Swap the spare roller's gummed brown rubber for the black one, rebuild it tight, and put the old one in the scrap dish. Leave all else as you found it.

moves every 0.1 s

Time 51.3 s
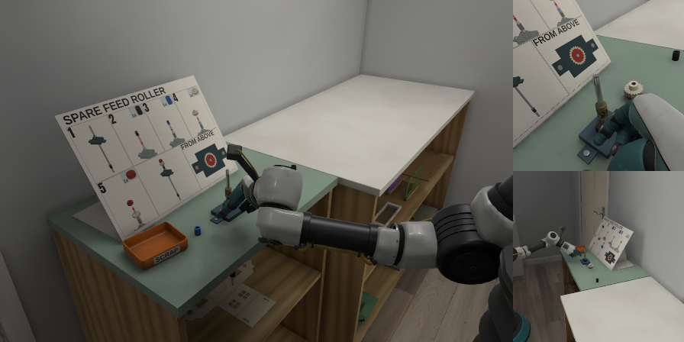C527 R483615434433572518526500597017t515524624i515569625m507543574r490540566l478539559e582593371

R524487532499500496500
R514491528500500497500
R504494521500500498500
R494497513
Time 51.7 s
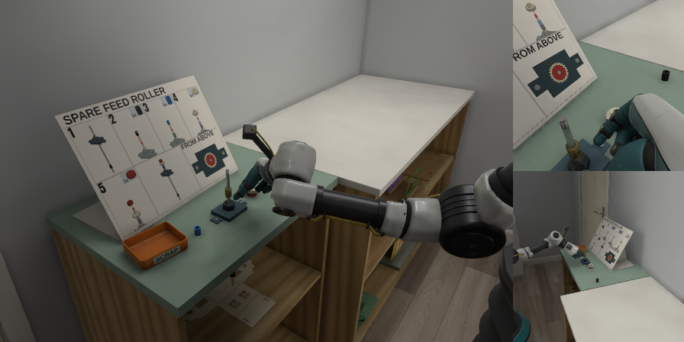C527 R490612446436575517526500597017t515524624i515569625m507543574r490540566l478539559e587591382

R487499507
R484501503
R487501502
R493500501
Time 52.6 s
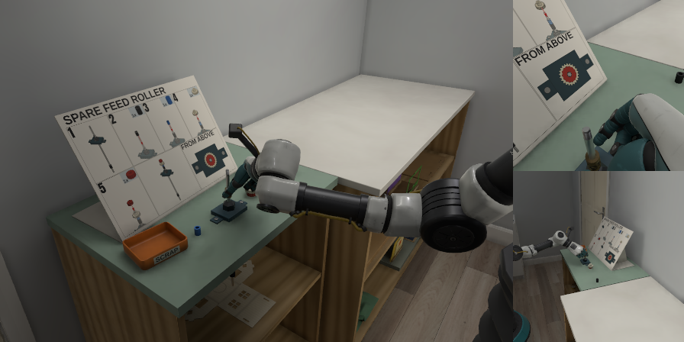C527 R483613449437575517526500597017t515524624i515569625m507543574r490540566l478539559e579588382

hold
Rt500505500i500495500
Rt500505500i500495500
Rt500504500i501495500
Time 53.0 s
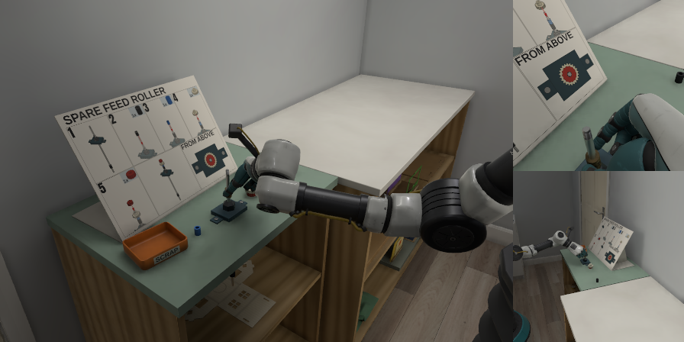C527 R483613449437575517526500597007t515531624i515562625m507543574r490540566l478539559e579588382

Rt500504500i501495500
Rt500504500i501495500
Rt500500499i500497500
Rt500505498i500495498
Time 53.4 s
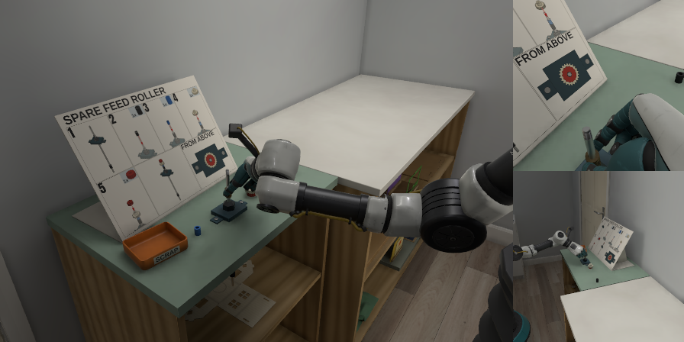C527 R483613449437575517526500597004t515532624i516559626m507543574r490540566l478539559e580588382

R501498499t501511497i501490496m500500497r500500497l501501498
Rt501516496i502487495
Rt502515496m500500497r500500497l501501497
Ri502487495m500500497r500500497
Rm500500497r500500497l500500498
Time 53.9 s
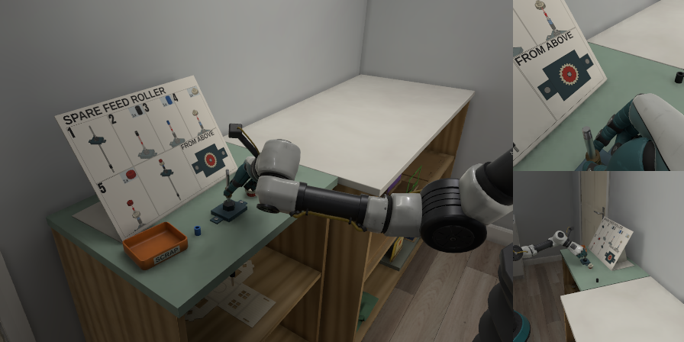C527 R483613449437575517526500597002t515534624i516558625m507544570r490540562l479540556e580588382

R501494499m500500497r500500497l500500498
R501484499
R501474499m500500497r500501497l500501498
R501468499
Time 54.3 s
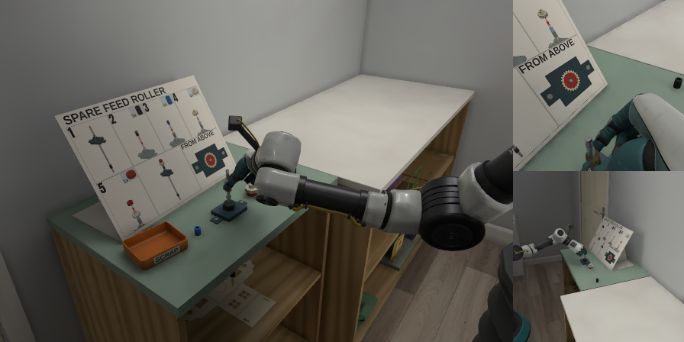C527 R484608449436575517526500597002t515533624i516558625m507544567r490540559l479540554e579588383

R501465499
R500464499m500500497r500501498l500501498
R500466498
R499472497
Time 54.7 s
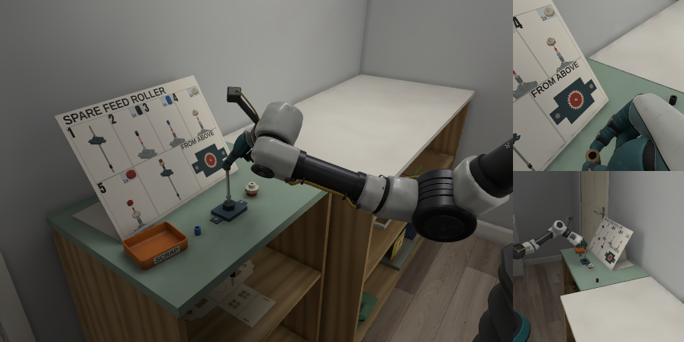C527 R483593449436575517526500597002t515533624i516558625m507544564r490541557l478542552e577586386

R496479494500499499500m500501499r499501499
R489489488500498499500
R481498481500497498500
R474507474500496498500
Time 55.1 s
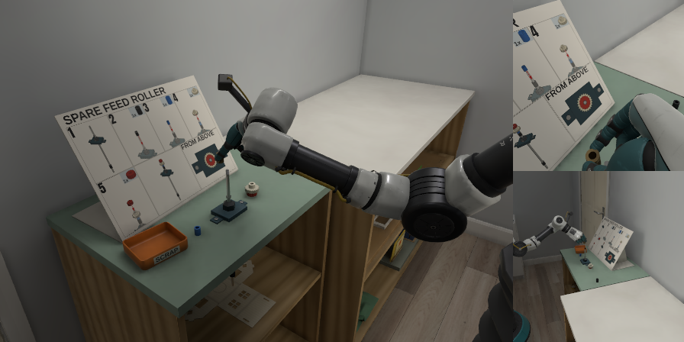C527 R479589445438577515523500597003t515533624i516558625m507545563r490542556l478542551e571584382

R469513469500496498500
R468517467500496497500
R468518468500495497500
R468520468500495498500
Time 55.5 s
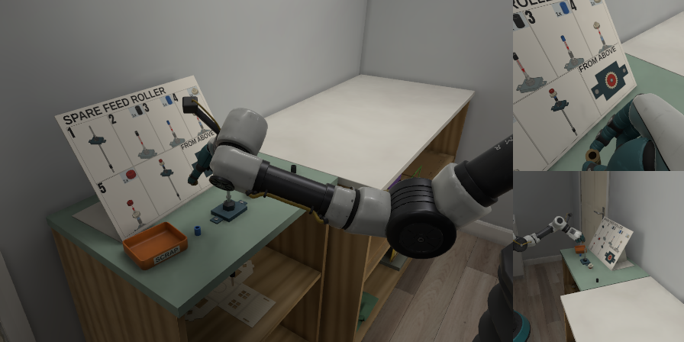C527 R464596431440579511517499599003t515533624i516558625m507545563r490542556l478542551e560582371

R469522468499495498500
R469523468499495498500
R470522470500496498500
R472521471500496498500
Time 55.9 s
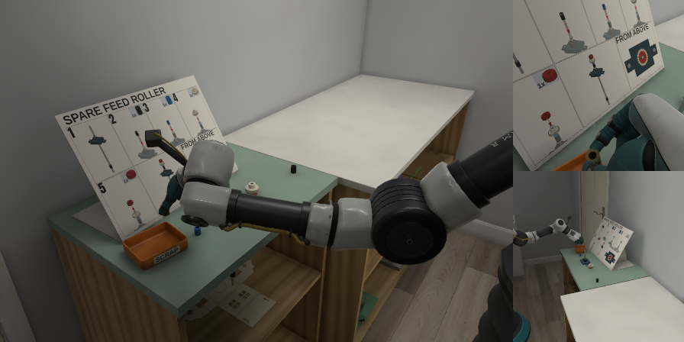C527 R450607418443582506510500599003t515533624i516558625m507545563r490542556l478542551e551576362

R476519474500496498500
R483514481500497499500
R489508488
R496502495499499500500
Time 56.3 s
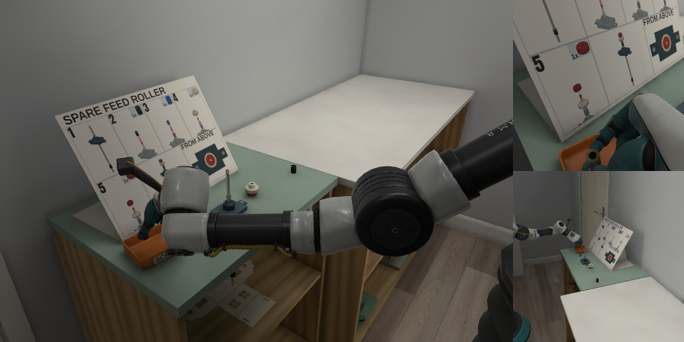C527 R442614410444583504506499600003t515533624i516558625m507545563r490542556l478542551e544570359

hold
R501498499500500500500
hold
hold
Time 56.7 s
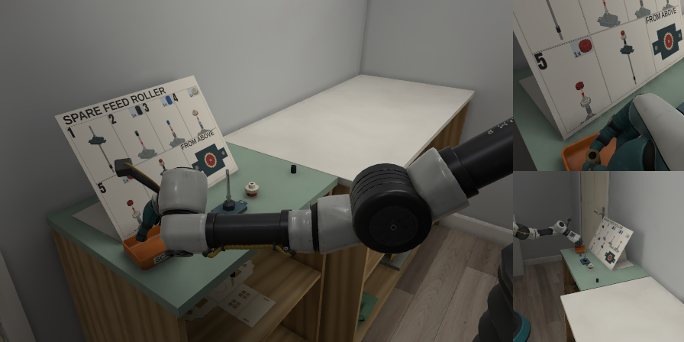C527 R441615410444583503506500600003t515533624i516558625m507545563r490542556l478542551e544569359

R502505499
R503513500
R504516500
R502514500
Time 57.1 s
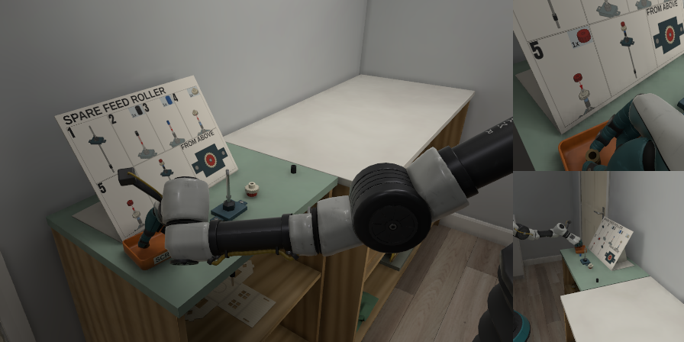C527 R442620410444583503505500600003t515533624i516558625m507545563r490542556l478542551e544569359

R502509499
R501504499
hold
hold
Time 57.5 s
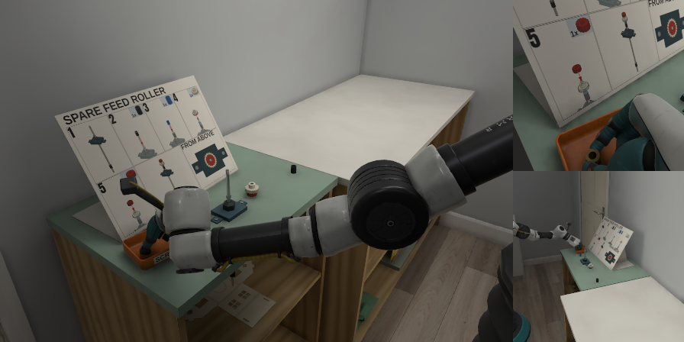C527 R442623410444583503505500600003t515533624i516558625m507545563r490542556l478542551e543568360

hold
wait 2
R502498499
R502498500
hold
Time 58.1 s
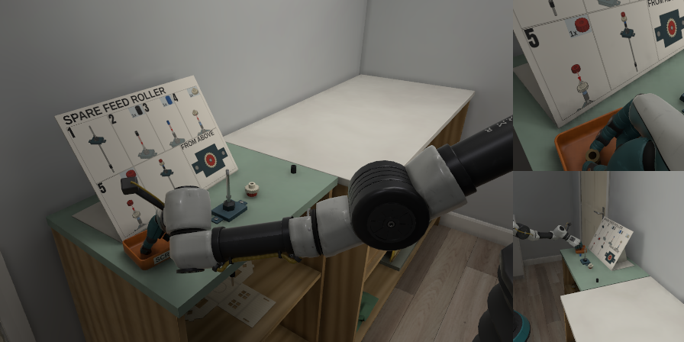C527 R442623410444583503506500600003t515533624i516558625m507545563r490542556l478542551e543569360

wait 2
Rt501508498i501494498
Rt501500500i500499500
Rt500498500i500502500
Rt500496500i500504500
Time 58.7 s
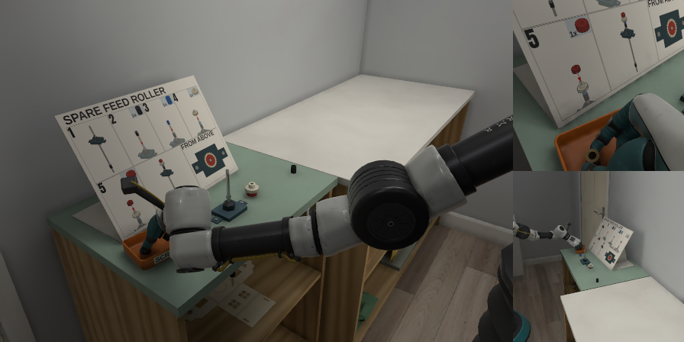C527 R442623410444583503506500600006t515531625i516560625m507545563r490542556l478542551e543568360

Rt500492500i500509500m500500502r500499502l500499501
Ri499509500m500497504r501497503l501498505
Ri499506500m499499507r500499506l500499503
Rt500499500m499500506r500499504l501498504
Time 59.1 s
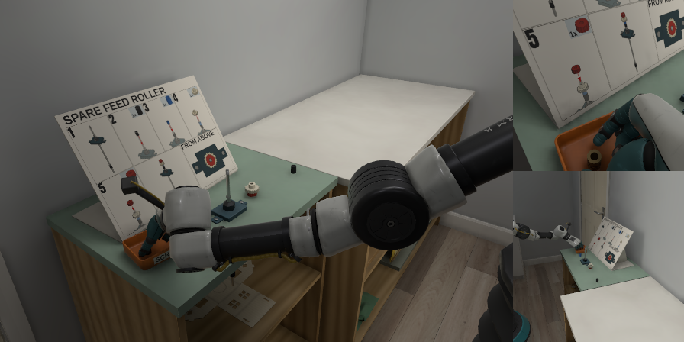C527 R442623410444583503506500600016t515524625i515569625m506543568r490540560l478540555e543568360

Rm499500506r500500503l501498503
Rm500500505r500500502
R501491499m500500502r500500502l500500502
R502480499m500501502r500500502
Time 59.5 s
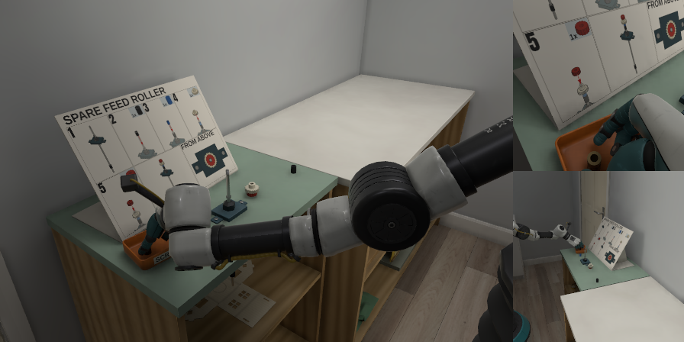C527 R442621410444583503505500600016t515525625i515569625m506543573r490540563l479539558e543569360

R506474500r500500502l500500501
R513475502501502500500r500500502l500500501
R525481506501504501500
R538488510500505502500
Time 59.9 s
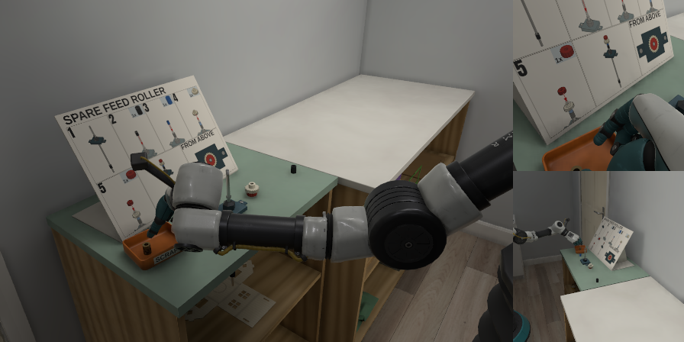C527 R450612412443582506509500600017t515525625i515569625m506543574r490540566l478539559e549576359

R547493517501506502500
R549495523501507502500
R548497527501508503500
R546499532501508503500
